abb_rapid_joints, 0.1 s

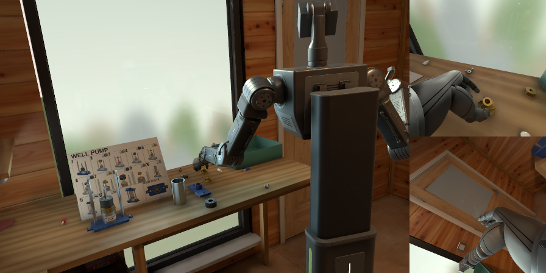R joints -12 24 58 131 77 -56 77, 400 -434 461, 75 65 12, 66 -74 -16, 81, tips 13 -10 103, 18 89 104, 3 90 105, -11 90 102, -24 88 86. L joints 24 15 -3 56 -1 -30 75, 655 337 40, 54 -36 -76, -55 -84 0, 24, tips 13 -14 104, 13 -65 105, 5 -36 62, -8 -34 55, -17 -33 50. Torso joints 893. Base. Camera -973 601 656, 95 -17 -26, -20 -98 -8
T_ROB_R: MoveAbsJ [-12.3,24.5,58.0,131.3,77.4,-56.4,76.8], vmax, fine, tool0;
T_ROB_R: g_MoveTo 80.6;
T_ROB_R: Set_thumb [12.5,-10.3,103.3];
T_ROB_R: Set_index [17.8,89.0,104.3];
T_ROB_R: Set_middle [3.3,89.6,105.3];
T_ROB_R: Set_ring [-10.6,89.9,102.2];
T_ROB_R: Set_little [-23.6,87.8,85.8];
T_ROB_L: MoveAbsJ [23.9,14.9,-3.0,56.2,-1.2,-29.6,75.2], vmax, fine, tool0;
T_ROB_L: g_MoveTo 24.2;
T_ROB_L: Set_thumb [12.8,-13.9,104.2];
T_ROB_L: Set_index [12.8,-65.1,105.5];
T_ROB_L: Set_middle [5.4,-36.5,62.2];
T_ROB_L: Set_ring [-8.0,-33.5,55.0];
T_ROB_L: Set_little [-17.4,-33.1,50.1];
Set_torso [893.2];
Set_base [0.0,0.0,0.0];

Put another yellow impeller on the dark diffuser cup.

T_ROB_R: MoveAbsJ [-12.4,24.4,58.1,131.4,77.5,-56.4,76.7], vmax, fine, tool0;
T_ROB_L: MoveAbsJ [27.1,13.1,-2.7,49.4,-4.1,-26.1,76.2], vmax, fine, tool0;
T_ROB_L: g_MoveTo 24.5;
T_ROB_L: Set_thumb [12.9,-13.9,104.2];
T_ROB_L: Set_index [12.9,-65.5,105.4];
T_ROB_L: Set_middle [5.4,-36.3,62.9];
T_ROB_L: Set_ring [-8.1,-33.5,54.6];
T_ROB_L: Set_little [-18.0,-33.2,49.7];
Set_base [-0.1,-0.1,0.0];
